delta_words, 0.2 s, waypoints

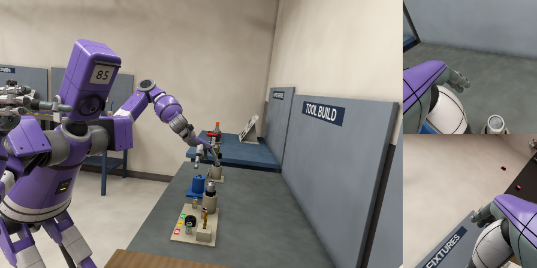R -274 55 472, 99 -10 -7, -9 -28 -96, 96, tips 15 -12 123, 21 106 124, 4 106 125, -13 107 122. L 59 341 1116, 25 90 -34, -81 0 -59, 96, tips 15 12 123, 23 -106 124, 6 -106 125, -10 -40 66. Base. Camera 550, 2 18 98, 100 -10 0

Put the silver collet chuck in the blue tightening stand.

L right 2 down 7 near 3 tipaway 0 close 5t500492501i501511501m500508500r500500500
